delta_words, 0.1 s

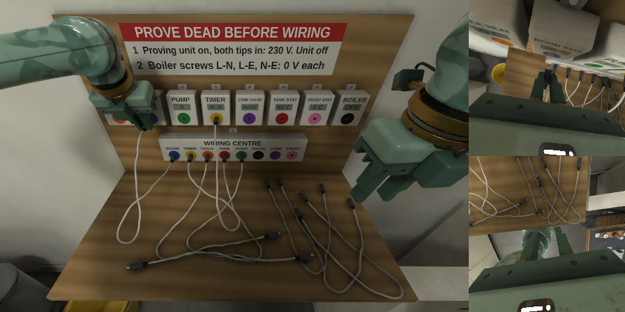R 205 227 195, -2 99 14, 100 1 8, 32. L -223 251 433, 1 91 42, 100 -2 1, 12. Base. Head 0 39. Camera 593, 0 63 78, 100 0 0

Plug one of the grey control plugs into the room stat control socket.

L away 5 close 12 B500500500 E501500
